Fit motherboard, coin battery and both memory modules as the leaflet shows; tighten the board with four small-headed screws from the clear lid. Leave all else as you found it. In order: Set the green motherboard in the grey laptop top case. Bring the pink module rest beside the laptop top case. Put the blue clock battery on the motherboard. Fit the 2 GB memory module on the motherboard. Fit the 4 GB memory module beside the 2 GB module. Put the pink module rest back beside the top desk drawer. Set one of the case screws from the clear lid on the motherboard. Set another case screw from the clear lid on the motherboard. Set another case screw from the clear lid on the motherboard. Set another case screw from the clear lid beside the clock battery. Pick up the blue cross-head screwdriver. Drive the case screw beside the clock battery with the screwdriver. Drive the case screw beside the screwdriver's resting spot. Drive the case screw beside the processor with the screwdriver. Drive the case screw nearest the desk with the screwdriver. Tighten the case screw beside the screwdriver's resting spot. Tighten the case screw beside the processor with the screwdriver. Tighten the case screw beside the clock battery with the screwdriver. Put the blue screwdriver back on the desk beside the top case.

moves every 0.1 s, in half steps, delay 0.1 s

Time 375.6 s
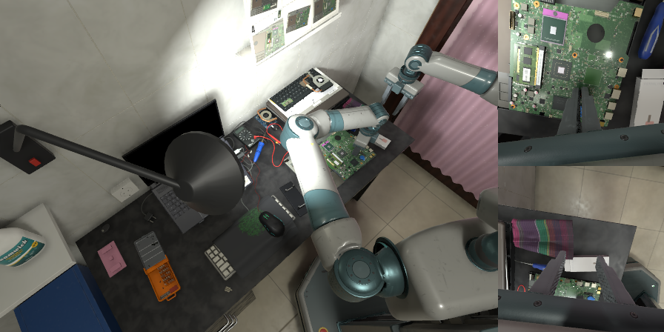C562 R639750444500600500563500423056e706686392 L606781409500600500554500584004e532689374

hold
L498500498
L498502498
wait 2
L500498498
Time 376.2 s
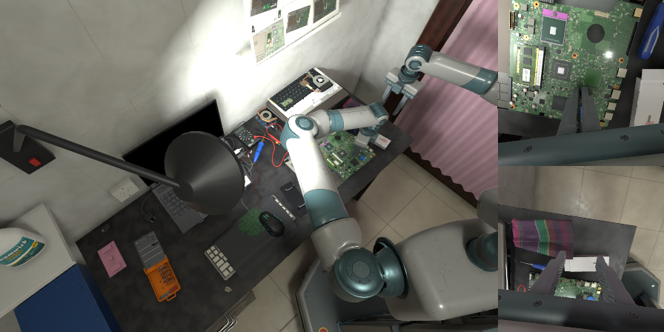C562 R639750444500600500563500423056e706686392 L606781409500600500554500584004e532689374

L500496498
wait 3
L498500498
hold
L498502498
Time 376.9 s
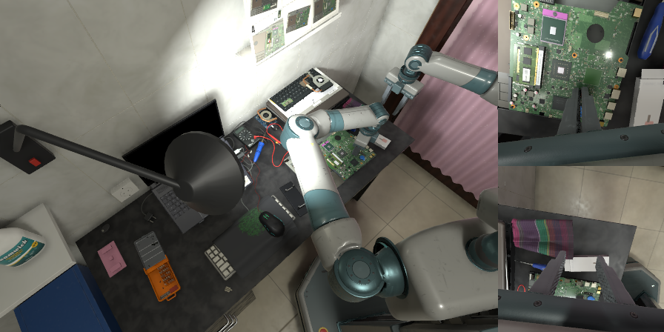C562 R639750444500600500563500423056e706686392 L606781409500600500554500584004e532689374

hold
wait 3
L497500496500488500490
L497500496502478500500
L497502494502470500500
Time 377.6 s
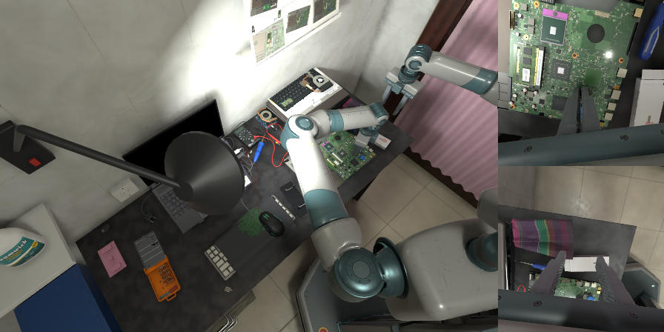C562 R639750444500600500563500423056e706686392 L606781409500600500553500585004e532690374

L497502494500470500500e500500500
L497504496500478500500
hold
L500504498500512500500
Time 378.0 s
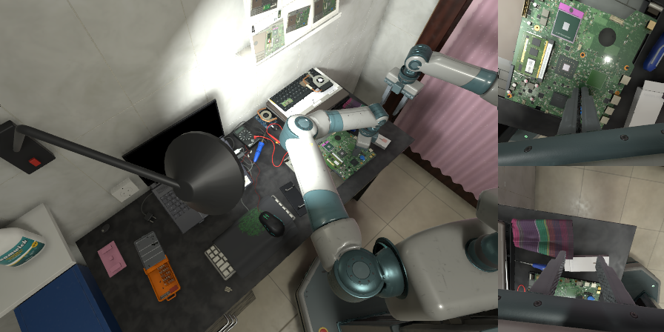C562 R639750444500600500563500423056e706686392 L606781409500600501537499593004e531689374

L500504500500530500500
L500504500500540500500
L500504500500542500500
L500504500500530500500
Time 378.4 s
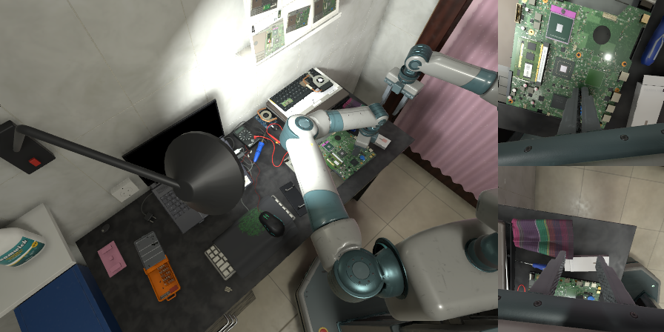C562 R639750444500600500563500423056e706686392 L606781409500600500549499587004e531689374

hold
L500502498
L498500498
hold
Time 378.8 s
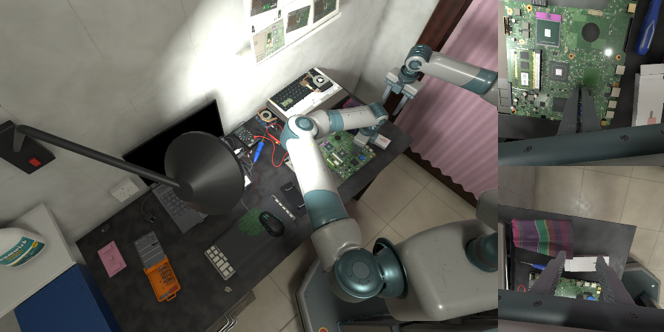C562 R639750444500600500563500423056e706686392 L606781409500600500560500580004e532690374

hold
L500500498500500502509
hold
hold
L497498496502500500510
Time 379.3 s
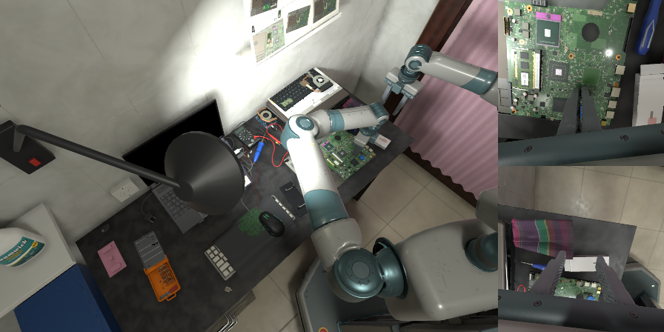C562 R639750444500600500563500423056e706686392 L606781409500600500560500580004e532689374

L497498496502500498505
L498498498500500498497
L500496498500500500500
L500498498
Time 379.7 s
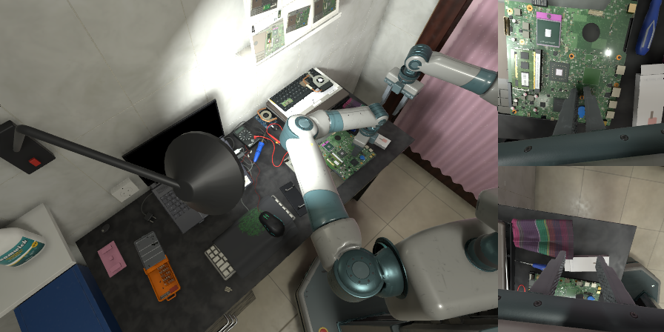C562 R639750444500600500563500423056e706686392 L606781409500600500560500580011e531690374

L500498498500500500497
hold
L498498498500500500503
hold
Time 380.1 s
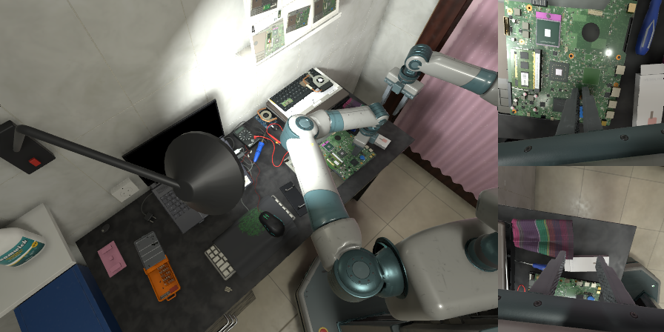C562 R639750444500600500563500423056e706686392 L606781409500600500560500580007e532690374

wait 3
L500496498
L500492498
L500484498
L499478496
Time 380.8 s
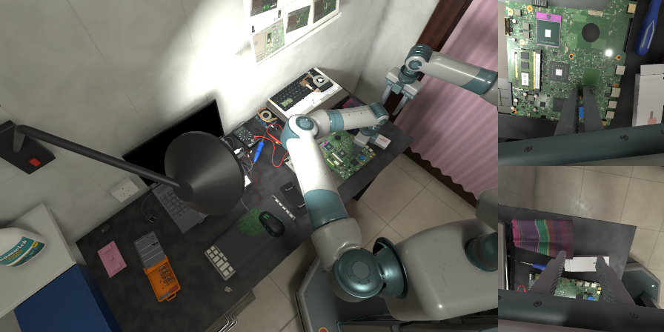C562 R639750444500600500563500423056e706686392 L606781409500600500560500580009e532689374

L497470496
L497466496e498478500
L498470498
L500478498
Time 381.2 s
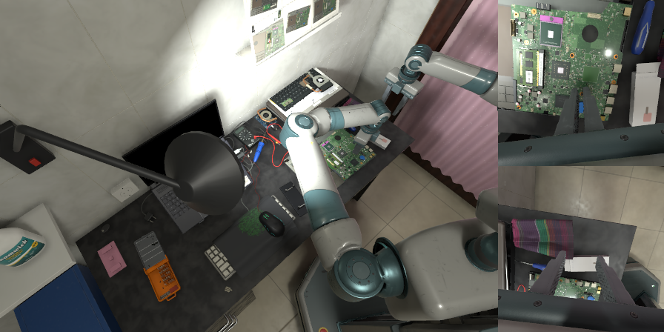C562 R639750444500600500563500423056e706686392 L606776409500600500560500580009e531686374

L500488498
hold
hold
hold
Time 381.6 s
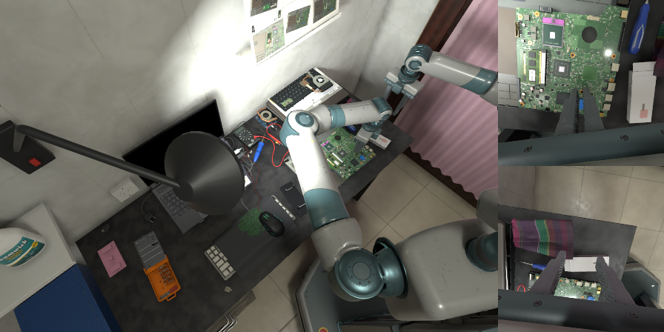C562 R639750444500600500563500423056e706686392 L606774409500600500560500580009e531684374

L498484498
L498468498500500500515
L498440498
L500422498500500500510
L500418498
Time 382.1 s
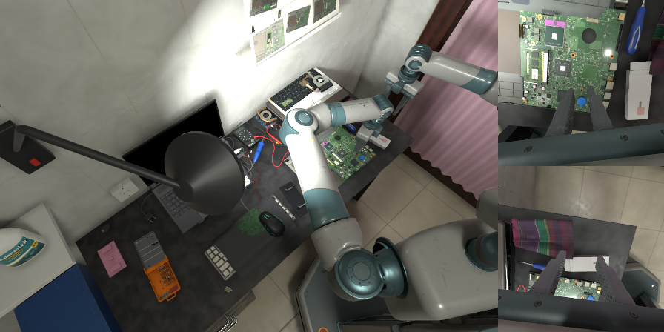C562 R639750444500600500563500423056e706686392 L606769409500600500560500580024e531682374

L499432496e497458496
L498458498e500474498
L498480498
hold
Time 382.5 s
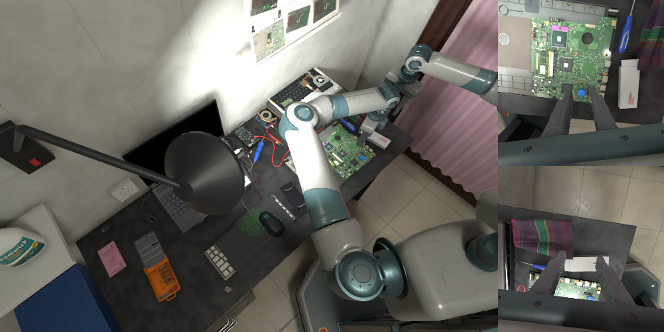C562 R639750444500600500563500423056e706686392 L606757409500600500560500580031e530674374

hold
hold
hold
B501495507
B503487521
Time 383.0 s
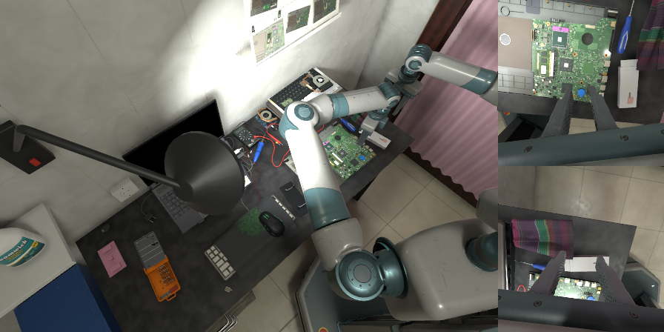C562 R639750444500600500563500423056e706686392 L606756409500600500560500580031e530673374

B506478536
B509470548
B511463558
B513458566
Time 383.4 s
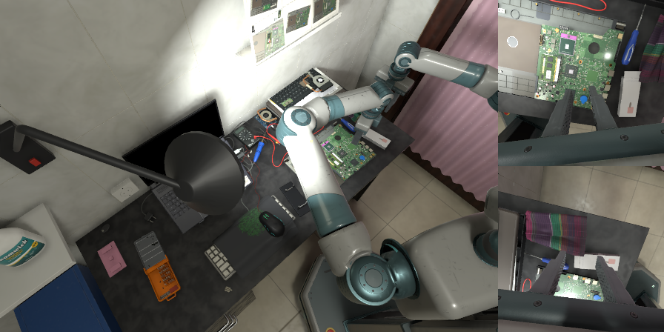C562 R628750449500600500571500429056e701686404 L599756411500600500552500585031e528674369

B514456571
B514456573
B513457571
B512460566
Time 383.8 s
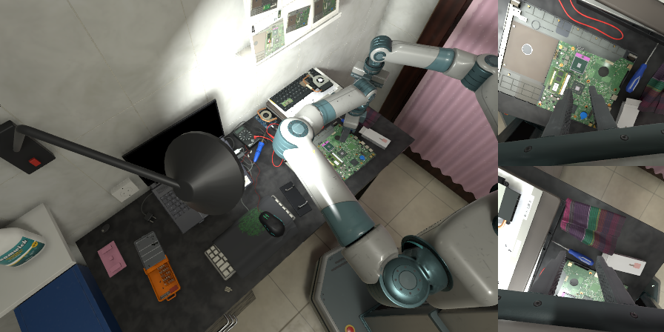C562 R607750458500600500584500446056e687686429 L586756415500600500533500594031e524674358

B511465557
B509471546
B506479533
B503489519
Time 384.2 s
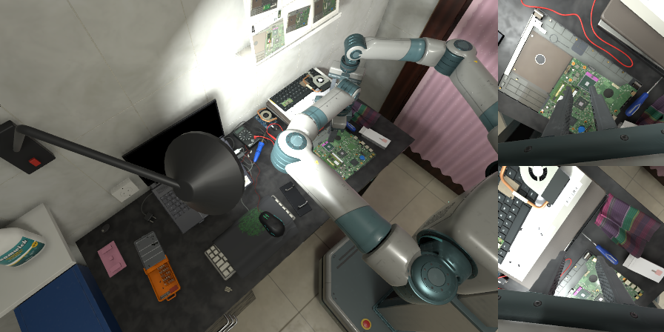C562 R587750462500600500592500461056e671686446 L574756415500600500516500599031e523674348

hold
L499496494502500500500
hold
hold
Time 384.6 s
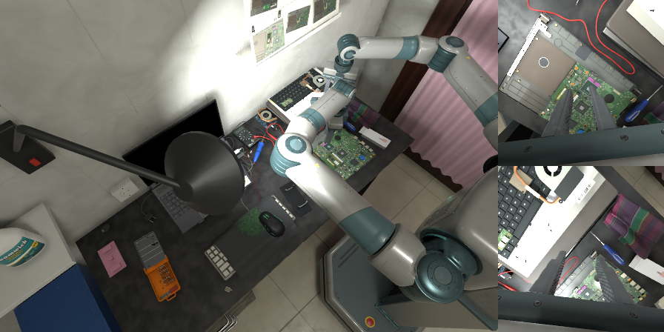C562 R583750461500600500593500464056e667686449 L571756415500600500513500599031e523673346

hold
R507506495500488500500 L498488488500496500500
R516512489500474500504 L491474473500490500503
R530528483500450500500 L486452452500482500500
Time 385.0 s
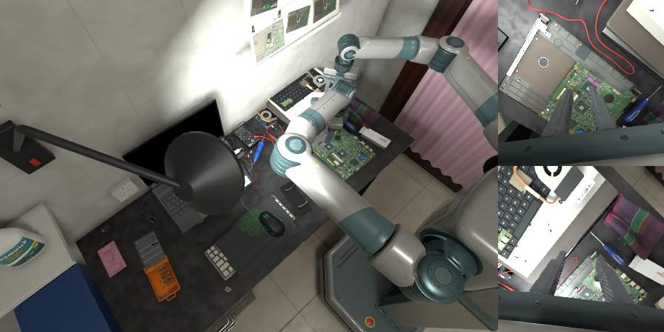C562 R583751461500600500594500466056e668686449 L571756415500600500512500599031e522673346

R543540478500430500500 L481438434500476500500
R553552477500416500500 L479424423500472500500
R556554474500410500500e549524504 L476418417500470500505
R556554474500408500500 L475416415498468498500
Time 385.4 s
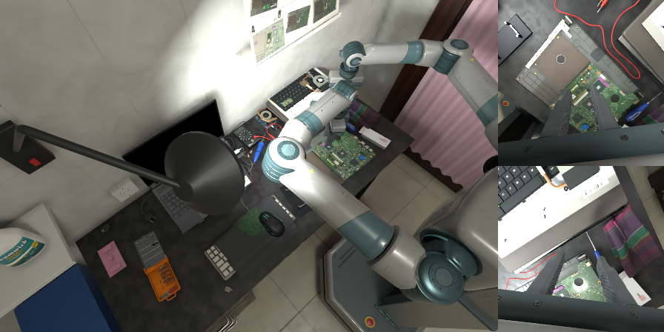C562 R590757459500600500600500504060e675690450 L568746405500600501499499600034e516666338

R552550475500414500500 L475416413498468498504e462442429
R541540479500432500500 L475418415498468498500
R530528485500452500500 L478422421498470500500
R517514491500474500500 L483440436498476500500
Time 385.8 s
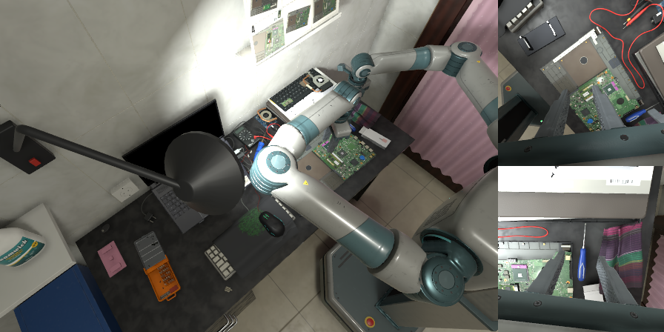C562 R599767455500600500584500554060e684693451 L564731390500600501479499598043e508656325

L488458453498484500500
R502500498 L494476475498490498500
hold
hold
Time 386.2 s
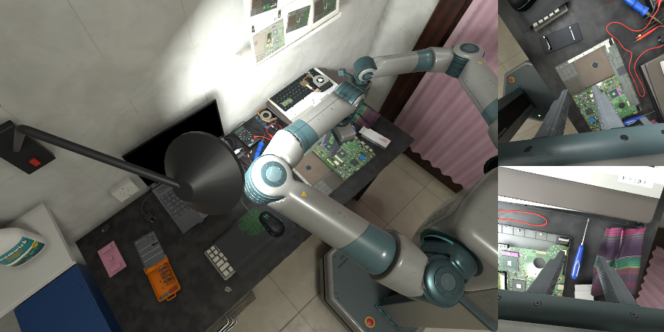C562 R601769454500600500578500563060e686694450 L562723381500600501468499595043e505650317

hold
R500506498500502500492
R500518498500506500462
R500536498500510500500
